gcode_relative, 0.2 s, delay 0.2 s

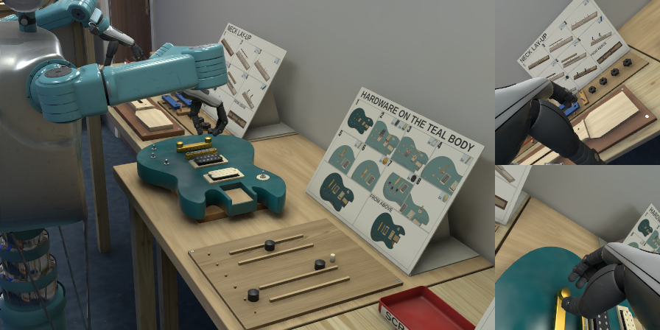R 501 -58 964, 0 1 -100, 85 -52 -1, 24, tips 14 27 124, 24 67 125, 6 66 125. L 420 318 1048, 0 0 -100, -100 0 0, 96, tips 15 12 123, 21 -106 124, 4 -106 125. Base. Camera -294 -1509 1612, 49 77 -41, 85 -53 1

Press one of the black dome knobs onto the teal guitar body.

T1 G91 G1 X-0.2 Y-0.1 Z18.0 A0.0 B0.0 C0.0 S24.9
